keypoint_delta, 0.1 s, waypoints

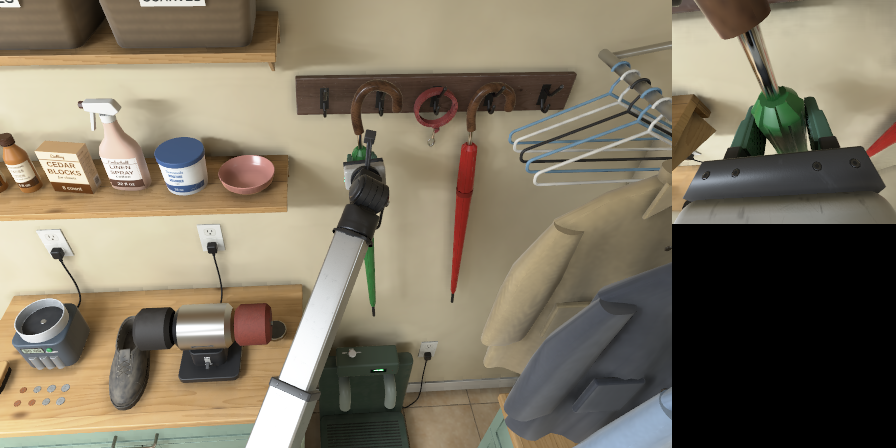R 75 686 955, -4 22 98, 99 -11 6, 46. Camera 1303, 1 69 73, 100 -2 0

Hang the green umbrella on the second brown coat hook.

R517499500510499502489502500
